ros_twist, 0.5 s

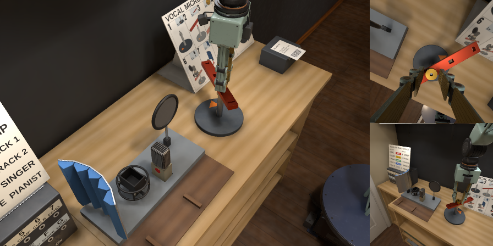R 755 179 999, 0 0 -100, -5 -100 0, 42. Base. Camera 639 995 1711, 19 -64 -75, -96 -29 0

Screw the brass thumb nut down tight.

twist: {linear: {x: 0.000, y: 0.000, z: 0.000}, angular: {x: 0.00, y: -0.01, z: 1.53}}
gripper: {position: 0.042}
cmd_vel: {linear: {x: 0.000, y: 0.000}, angular: {z: 0.000}}
